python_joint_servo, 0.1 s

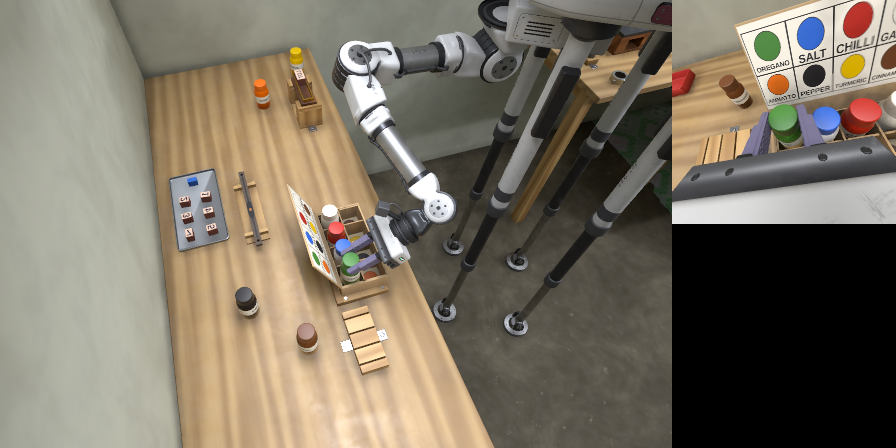R joints -28 98 -107 114 -143 95 116, 457 542 911, 72 46 -53, 53 -85 -1, 36. Torso joints 620. Base. Camera 356 1015 1755, 15 -55 -82, -96 -26 0
arm.servo_j([-0.489, 1.718, -1.862, 1.995, -2.494, 1.657, 2.025])
arm.gripper.move(0.036)
torso.move(0.620)
base.move(0.000, 0.000, 0.000)

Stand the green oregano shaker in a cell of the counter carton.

arm.servo_j([-0.498, 1.688, -1.896, 1.983, -2.529, 1.650, 2.044])
arm.gripper.move(0.000)
